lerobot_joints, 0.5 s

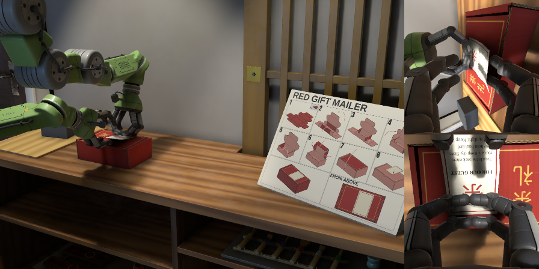R joints -8 27 43 18 58 -141 -27, 538 -120 73, -35 1 -93, 0 100 1, 0, tips 18 -9 130, 18 5 129, -18 6 127, -18 -6 127. L joints -64 -9 22 90 -29 -88 91, 457 -120 117, 88 -1 -48, -48 0 -88, 45, tips 19 34 146, 18 -27 147, -18 -27 147, -18 32 146. Torso joints 757. Base. Camera -675 -1100 572, 83 46 -31, 48 -88 -2
{"right_j1.pos": -7.9, "right_j2.pos": 27.3, "right_j3.pos": 43.1, "right_j4.pos": 18.3, "right_j5.pos": 57.8, "right_j6.pos": -140.6, "right_j7.pos": -27.1, "right_grip.pos": 0, "right_thumb_x.pos": 18.1, "right_thumb_y.pos": -8.8, "right_thumb_z.pos": 129.8, "right_index_x.pos": 18.4, "right_index_y.pos": 4.8, "right_index_z.pos": 129.3, "right_middle_x.pos": -18.4, "right_middle_y.pos": 6.1, "right_middle_z.pos": 126.9, "right_ring_x.pos": -18.4, "right_ring_y.pos": -6.4, "right_ring_z.pos": 126.7, "left_j1.pos": -63.8, "left_j2.pos": -9.2, "left_j3.pos": 22.5, "left_j4.pos": 90.0, "left_j5.pos": -29.0, "left_j6.pos": -88.3, "left_j7.pos": 90.7, "left_grip.pos": 35, "left_thumb_x.pos": 18.5, "left_thumb_y.pos": 33.7, "left_thumb_z.pos": 145.6, "left_index_x.pos": 18.4, "left_index_y.pos": -27.0, "left_index_z.pos": 146.6, "left_middle_x.pos": -18.4, "left_middle_y.pos": -26.8, "left_middle_z.pos": 146.8, "left_ring_x.pos": -18.4, "left_ring_y.pos": 31.8, "left_ring_z.pos": 145.8, "t1.pos": 757.3, "forward.pos": 0.0, "left.pos": 0.0, "turn_left.pos": 0.0}

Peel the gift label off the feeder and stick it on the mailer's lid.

{"right_j1.pos": -7.9, "right_j2.pos": 28.6, "right_j3.pos": 41.0, "right_j4.pos": 17.6, "right_j5.pos": 57.5, "right_j6.pos": -140.1, "right_j7.pos": -27.5, "right_grip.pos": 0, "right_thumb_x.pos": 18.1, "right_thumb_y.pos": -8.0, "right_thumb_z.pos": 129.3, "right_index_x.pos": 18.4, "right_index_y.pos": 2.8, "right_index_z.pos": 128.3, "right_middle_x.pos": -18.4, "right_middle_y.pos": 5.5, "right_middle_z.pos": 128.8, "right_ring_x.pos": -18.4, "right_ring_y.pos": -7.2, "right_ring_z.pos": 129.3, "left_j1.pos": -71.6, "left_j2.pos": -17.6, "left_j3.pos": 23.2, "left_j4.pos": 96.8, "left_j5.pos": -30.0, "left_j6.pos": -95.9, "left_j7.pos": 99.0, "left_grip.pos": 57, "left_thumb_x.pos": 18.7, "left_thumb_y.pos": 44.6, "left_thumb_z.pos": 146.5, "left_index_x.pos": 18.4, "left_index_y.pos": -43.5, "left_index_z.pos": 146.5, "left_middle_x.pos": -18.4, "left_middle_y.pos": -43.3, "left_middle_z.pos": 146.7, "left_ring_x.pos": -18.4, "left_ring_y.pos": 44.1, "left_ring_z.pos": 146.8, "t1.pos": 756.8, "forward.pos": -0.3, "left.pos": -0.2, "turn_left.pos": 0.0}
